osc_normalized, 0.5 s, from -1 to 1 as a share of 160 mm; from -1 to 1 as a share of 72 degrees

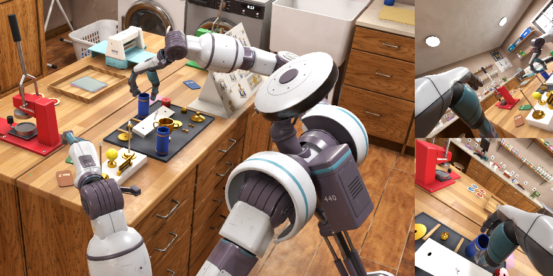R 865 -197 114, 0 -1 -100, 99 15 0, 53, tips 21 21 154, 33 95 155, 9 95 155. L 565 431 223, 69 -31 -66, -60 28 -75, 119, tips 21 14 152, 30 -130 154, 6 -130 154. Base. Camera -403 1302 1081, 47 -73 -51, -81 -58 8

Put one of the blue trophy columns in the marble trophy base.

[0.001, 0.001, -0.067, -0.001, 0.001, 0.007, 0.62, 0.000, 0.073, 0.000, 0.000, -0.089, 0.000, 0.000, -0.077, -0.001, 0.000, 0.000, 0.000, 0.000, 0.000, 0.000, -1.00, 0.000, 0.000, 0.000, 0.000, 0.000, 0.000, 0.000, 0.000, 0.000, 0.000, 0.000, 0.000]
